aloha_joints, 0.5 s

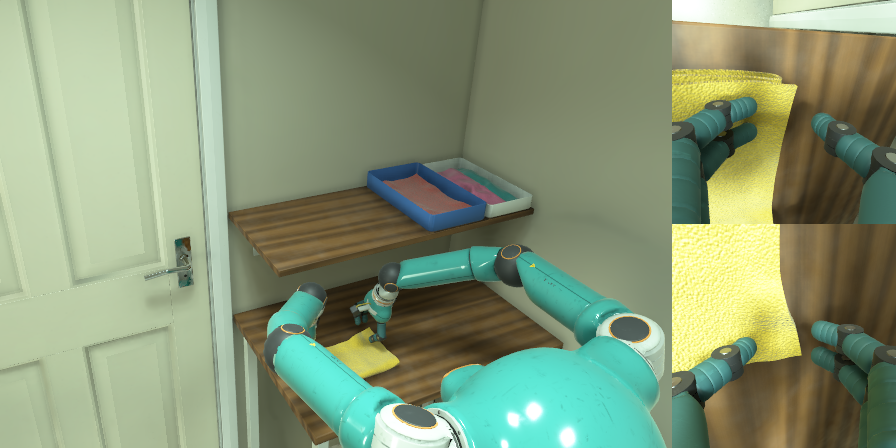R joints 94 32 -101 58 86 -50 52, 667 -120 55, 40 0 -92, 92 0 40, 43, tips 0 -31 145, 12 29 147, -12 29 146. L joints 88 27 -86 51 -102 56 48, 676 90 56, 40 -4 -92, 92 0 40, 43, tips 0 31 145, 12 -29 146, -12 -29 146. Torso joints 483. Base. Camera -461 654 1069, 77 -45 -46, -49 -87 4
[1.537, 0.474, -1.501, 0.890, -1.786, 0.977, 0.832, 0.34, 0.000, 0.031, 0.145, 0.012, -0.029, 0.146, -0.012, -0.029, 0.146, 1.639, 0.551, -1.764, 1.004, 1.510, -0.871, 0.909, 0.34, 0.000, -0.031, 0.145, 0.012, 0.029, 0.147, -0.012, 0.029, 0.146, 0.483, 0.000, 0.000, 0.000]

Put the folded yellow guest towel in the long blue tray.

[1.566, 0.552, -1.524, 1.050, -1.879, 0.949, 0.970, 0.33, 0.000, 0.030, 0.145, 0.012, -0.029, 0.146, -0.012, -0.029, 0.146, 1.688, 0.611, -1.794, 1.142, 1.392, -0.841, 1.062, 0.34, 0.000, -0.030, 0.145, 0.012, 0.029, 0.146, -0.012, 0.029, 0.147, 0.483, 0.000, 0.000, 0.000]
